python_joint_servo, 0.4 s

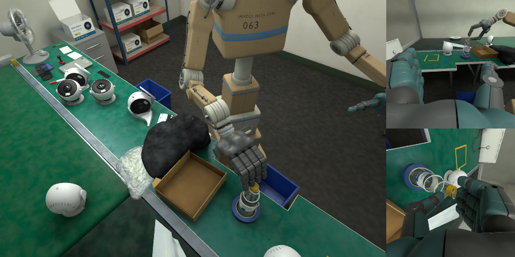R joints 20 20 91 32 -60 -15, 694 -259 245, 72 25 -64, 60 22 77, 31, tips 0 -30 180, 43 27 183, 14 27 183, -14 27 183, -43 27 183. L joints 19 39 49 128 -80 -13, 589 356 268, 50 -86 -7, -87 -50 1, 156, tips 0 97 180, 43 -93 183, 14 -93 183, -14 -93 183, -43 -93 183. Torso joints 653. Camera 1030 -519 966, -65 13 -75, 23 97 -4
right.servo_j([0.354, 0.348, 1.580, 0.567, -1.055, -0.257])
right.gripper.move(0.031)
right.move_thumb(0.000, -0.030, 0.180)
right.move_index(0.043, 0.027, 0.183)
right.move_middle(0.014, 0.027, 0.183)
right.move_ring(-0.014, 0.027, 0.183)
right.move_little(-0.043, 0.027, 0.183)
left.servo_j([0.340, 0.688, 0.848, 2.230, -1.390, -0.231])
left.gripper.move(0.156)
left.move_thumb(0.000, 0.097, 0.180)
left.move_index(0.043, -0.093, 0.183)
left.move_middle(0.014, -0.093, 0.183)
left.move_ring(-0.014, -0.093, 0.183)
left.move_little(-0.043, -0.093, 0.183)
torso.move(0.653)

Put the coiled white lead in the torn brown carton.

right.servo_j([0.368, 0.334, 1.538, 0.560, -1.033, -0.272])
right.gripper.move(0.024)
right.move_thumb(0.000, -0.026, 0.180)
right.move_index(0.043, 0.023, 0.183)
right.move_middle(0.014, 0.023, 0.183)
right.move_ring(-0.014, 0.023, 0.183)
right.move_little(-0.043, 0.023, 0.183)
